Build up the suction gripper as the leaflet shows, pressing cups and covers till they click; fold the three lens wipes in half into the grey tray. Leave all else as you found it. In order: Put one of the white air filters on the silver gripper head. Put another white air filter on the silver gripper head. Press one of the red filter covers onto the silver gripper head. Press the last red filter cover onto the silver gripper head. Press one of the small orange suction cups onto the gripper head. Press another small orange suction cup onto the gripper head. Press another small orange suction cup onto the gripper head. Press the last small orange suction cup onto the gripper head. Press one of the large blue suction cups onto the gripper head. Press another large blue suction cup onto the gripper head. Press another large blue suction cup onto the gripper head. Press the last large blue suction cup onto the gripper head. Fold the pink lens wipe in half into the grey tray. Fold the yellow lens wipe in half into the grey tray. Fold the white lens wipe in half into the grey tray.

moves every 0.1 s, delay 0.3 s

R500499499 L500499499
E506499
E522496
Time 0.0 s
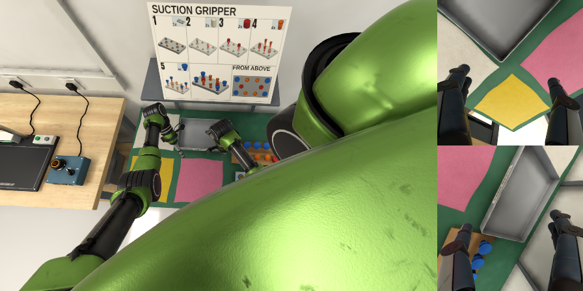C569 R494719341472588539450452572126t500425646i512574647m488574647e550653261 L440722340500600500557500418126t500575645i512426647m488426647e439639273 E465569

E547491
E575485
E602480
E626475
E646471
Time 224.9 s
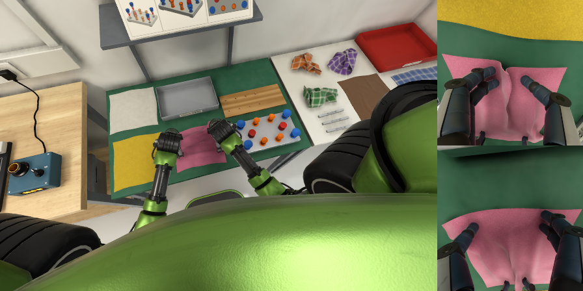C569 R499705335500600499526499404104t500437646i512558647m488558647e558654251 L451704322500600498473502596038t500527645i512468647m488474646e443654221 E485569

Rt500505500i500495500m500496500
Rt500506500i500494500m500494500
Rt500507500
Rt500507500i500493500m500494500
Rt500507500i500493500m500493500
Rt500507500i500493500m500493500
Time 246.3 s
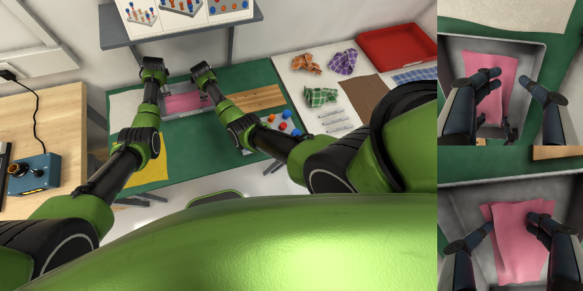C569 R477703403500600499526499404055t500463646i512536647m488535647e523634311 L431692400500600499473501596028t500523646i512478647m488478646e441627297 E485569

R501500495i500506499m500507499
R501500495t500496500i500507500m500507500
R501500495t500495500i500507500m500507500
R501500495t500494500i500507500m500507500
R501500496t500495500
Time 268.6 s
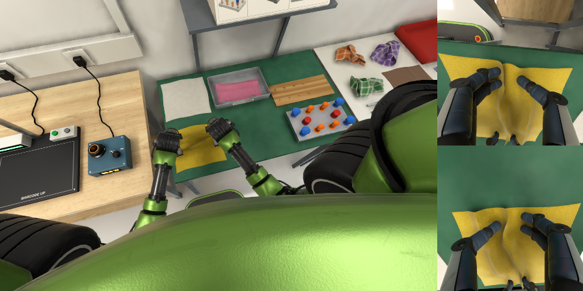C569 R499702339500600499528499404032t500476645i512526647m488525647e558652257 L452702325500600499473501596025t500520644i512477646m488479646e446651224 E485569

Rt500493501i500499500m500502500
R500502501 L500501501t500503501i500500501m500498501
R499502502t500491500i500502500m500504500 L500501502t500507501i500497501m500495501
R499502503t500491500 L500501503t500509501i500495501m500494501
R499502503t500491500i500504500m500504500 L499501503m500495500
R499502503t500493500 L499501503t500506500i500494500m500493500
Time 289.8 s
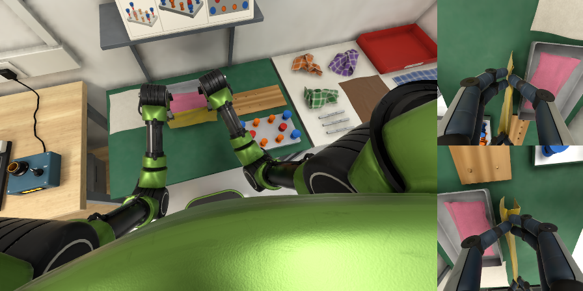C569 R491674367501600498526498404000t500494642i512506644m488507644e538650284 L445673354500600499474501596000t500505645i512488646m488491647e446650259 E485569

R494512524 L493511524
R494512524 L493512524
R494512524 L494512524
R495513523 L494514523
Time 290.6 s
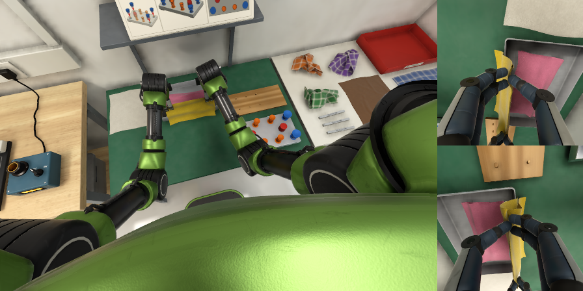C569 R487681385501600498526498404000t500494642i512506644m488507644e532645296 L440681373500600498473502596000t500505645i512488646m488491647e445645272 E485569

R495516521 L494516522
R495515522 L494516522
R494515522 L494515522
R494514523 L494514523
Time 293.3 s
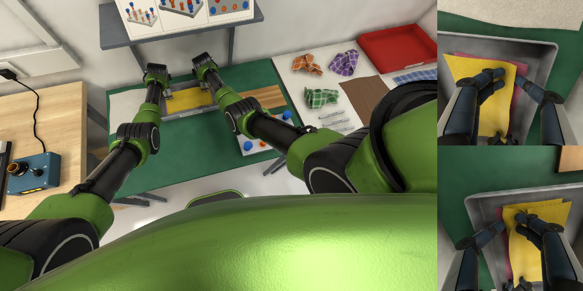C569 R473700413500600498525498403019t500481645i512517646m488517646e514624321 L426700401500600499475501597019t500518645i512482646m488483646e434623300 E485569

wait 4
R501498498
hold
hold
hold
R500498500 L500498499
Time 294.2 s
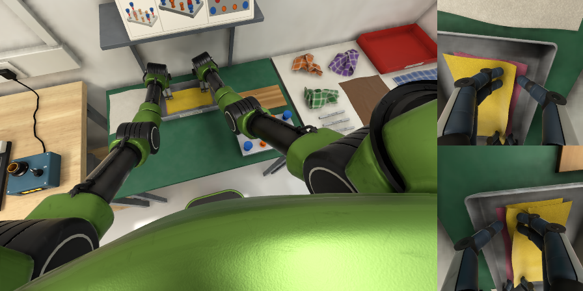C569 R473700413500600498525498403022t500480646i512519647m488519647e514624321 L426700402500600499475501597022t500520645i512481647m488481646e434623301 E485569

R499497501 L500497500
R499497502 L499496502
R499496502 L499496503
R500496502 L499495503
R500494502 L499494502
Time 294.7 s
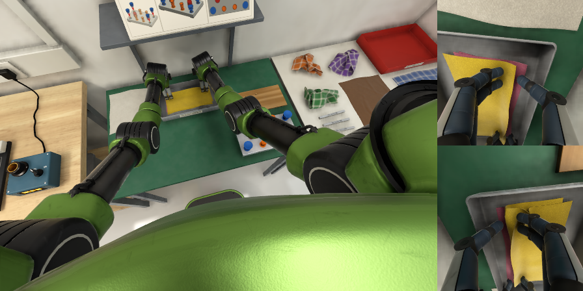C569 R473700414500600498525498403022t500480646i512519647m488519647e514624321 L426700402500600499475501597022t500520645i512481647m488481646e434623301 E485569

R500493501 L500493500
R500491499 L500491499
R501490497 L501490496
R502489493 L502490493
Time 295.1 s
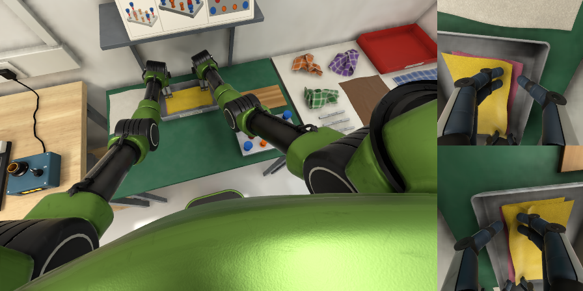C569 R472699415500600498525498403022t500480646i512519647m488519647e513622322 L426699403500600499475501597022t500520645i512481647m488481646e434621302 E485569

R503490488 L503491488
R504492484 L504492485
R504495487 L503495486
hold
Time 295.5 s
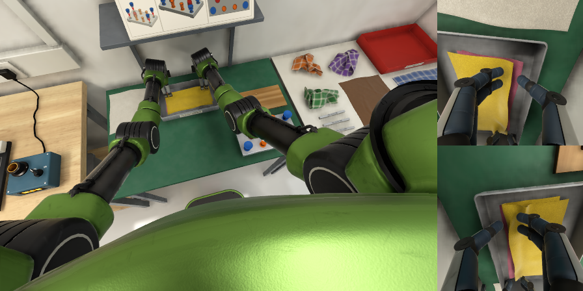C569 R473696414500600499525498403022t500480646i512519647m488519647e514623321 L426696403500600499475501597022t500520645i512481647m488481646e434623301 E485569

R501499497
hold
hold
hold
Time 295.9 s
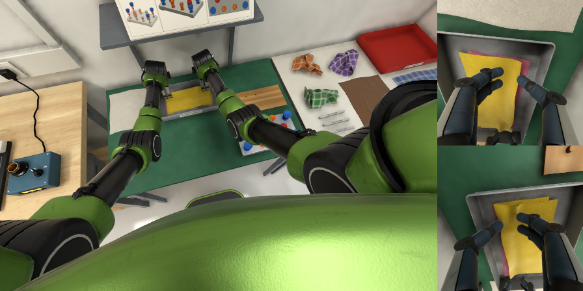C569 R479694413500600499526499404022t500480646i512519647m488519647e523628319 L432694400500600499474501596022t500520645i512481647m488481646e442627298 E485569

R501497497t500492500i500508500m500508500 L501497497t500509500i500491500m500491500
R501495496t500485500i500515500m500515500 L501495496t500515500i500485500m500485500
R501493495 L502493495m500487500
R501491494 L502491494
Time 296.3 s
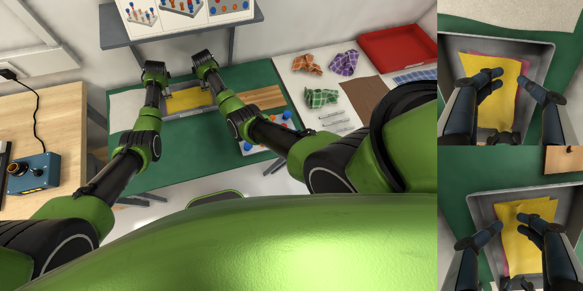C569 R474694411500600498525498403023t500480646i512519647m488519647e516628317 L427694399500600499475501597023t500521645i512481647m488480646e435628296 E485569

R502491493 L502491493
R502492492 L501491492
R503493491 L502493491
R502494490 L502494491
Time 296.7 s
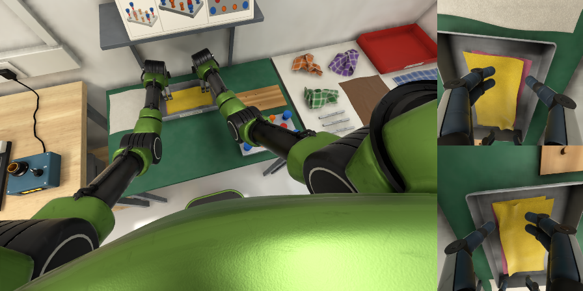C569 R474692409500600499525499403051t500465646i512533647m488533647e516630316 L427692398500600499475501597051t500535645i512467647m488467646e435629295 E485569

R502496491 L502496491
R502497492 L502497492
hold
R501498497 L501498497
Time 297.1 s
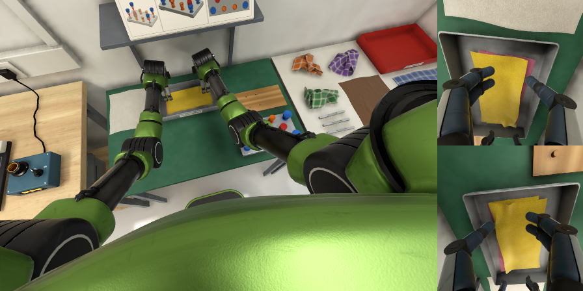C569 R474690407500600499525499403052t500465646i512534647m488534647e517632313 L428690395500600499475501597052t500535645i512466647m488466646e435631292 E485569

hold
hold
B500501500
B500506500
B500516500
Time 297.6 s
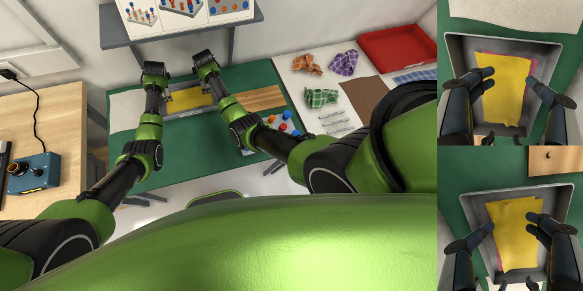C569 R475690406500600499525498403052t500465646i512534647m488534647e518633311 L428690394500600499475501597052t500535645i512466647m488466646e435633290 E485569

R499499498501500500500 B500528500
B500540499
B500549499
B500557499
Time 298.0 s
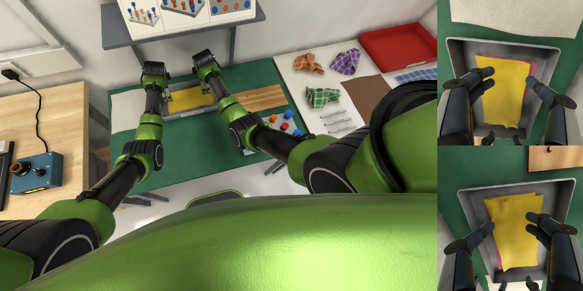C569 R480688407500600498525498403052t500465646i512534647m488534647e524631313 L434687395499600499475501597052t500535645i512466647m488466646e441631291 E485569

B500562500
B501565499
B501565499
B500564499
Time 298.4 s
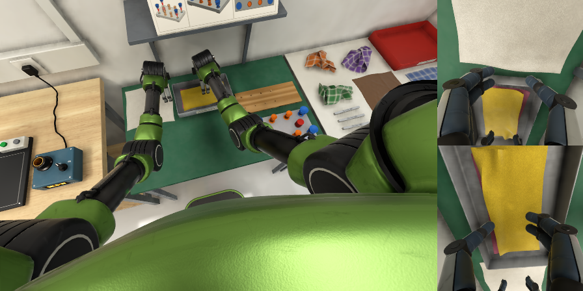C569 R474689406500600499527499404052t500465646i512534647m488534647e523632313 L428689393500600499473501596052t500535645i512466647m488466646e441632291 E485569

B500561500
B500556500
B500548499
B500539499
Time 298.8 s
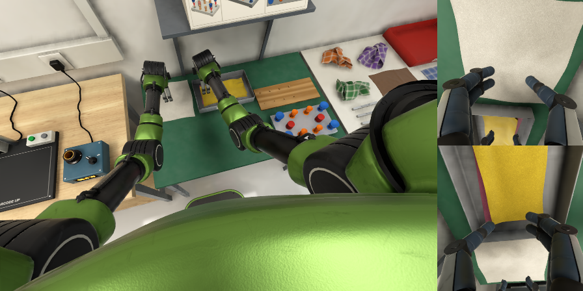C569 R479690404500600499527499404052t500465646i512534647m488534647e525634311 L433690391500600499473501596052t500535645i512466647m488466646e442633288 E485569

B500528500
B500516500
hold
hold
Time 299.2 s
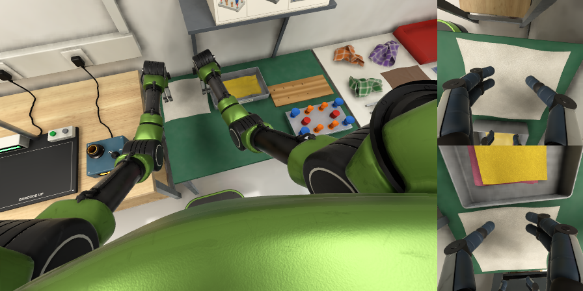C568 R478685407501600499525499403052t500465646i512534647m488534647e523629313 L431685395500600499475501597052t500535645i512466647m488466646e441628292 E485569

hold
hold
hold
R498500498m500499500 L498500499t500499500i500501500m500501500
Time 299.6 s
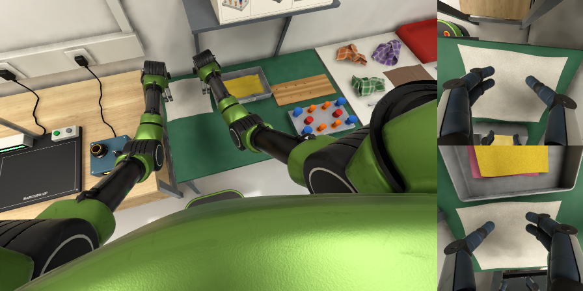C569 R480689409500600499525499403052t500465646i512534647m488534647e524632315 L434688397500600499474501597052t500535645i512466647m488466646e441631294 E485569

R499502499t500501500i500499500 L499502499t500497500i500503500m500502500
R500505500 L500504500t500500501i500501500m500500501
R500507500 L499507500t500499500m500500501
R500508500 L498509500t500501500m500499500
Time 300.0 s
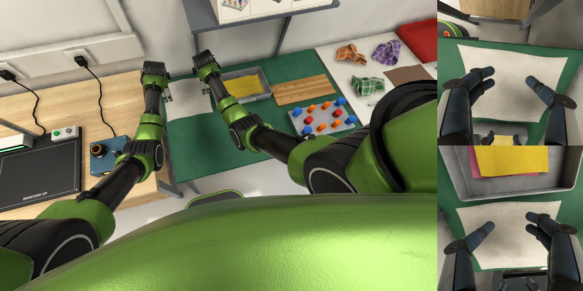C569 R479689409500600499525499403052t500465646i512534647m488534647e523632315 L433689397500600499474501597051t500535645i512466647m488467646e441632294 E485569

R499509499 L497509500
R498510499 L497510500m500500499
R498510500 L497510500
R498510500 L497510500
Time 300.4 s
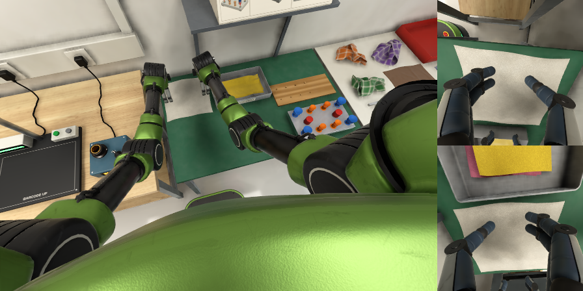C569 R478688407500600499525499403051t500466646i512533647m488533647e521628313 L431687395500600499475501597050t500534646i512467647m488467647e439627292 E485569

R499509500 L498510500
R499509500 L498510500
R499509500 L499510500
R500510499500499500500 L499510499
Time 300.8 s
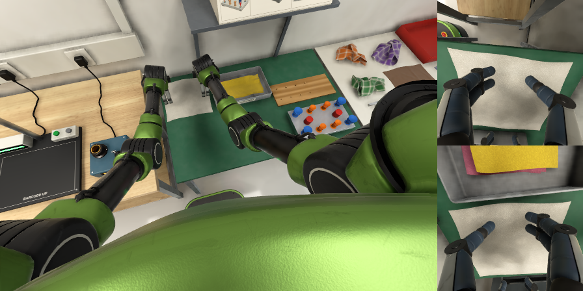C569 R478695410500600499525499403051t500466646i512533647m488533647e522631316 L431695398500600499474501597050t500535646i512467647m488467646e440631295 E485569

R500510498 L500510499
R501510499 L500510499
R501509499 L501509499
R501507499 L501507499
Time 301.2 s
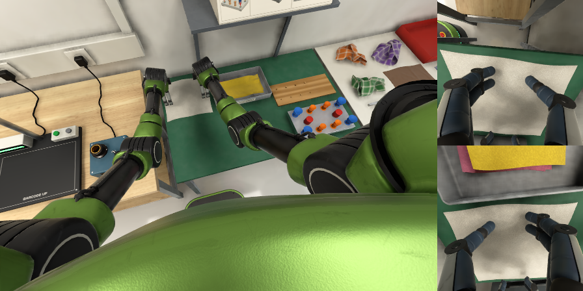C569 R478699410500600499526499403051t500466646i512533647m488533647e522631316 L430699398500600499474501597050t500535646i512467647m488467646e439630295 E485569

R500505499 L501505499
L500502499
hold
hold
